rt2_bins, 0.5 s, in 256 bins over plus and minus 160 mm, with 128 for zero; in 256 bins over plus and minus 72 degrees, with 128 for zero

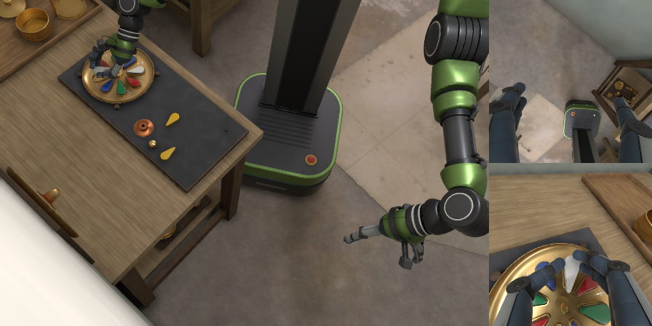R 292 -612 72, 33 -64 -69, -74 -63 23, 15, tips 0 -16 145, 12 12 145, -12 19 147. L 712 219 292, 9 0 -100, 0 -100 0, 126, tips 0 75 145, 12 -74 147, -12 -74 147. Base. Camera 1035 -88 1264, -42 -2 -91, -21 98 7

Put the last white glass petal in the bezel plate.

0 128 126 125 128 128 128 255 128 126 129 128 129 129 128 129 129 128 128 128 128 128 128 0 128 128 128 128 128 128 128 128 128 128 128 128
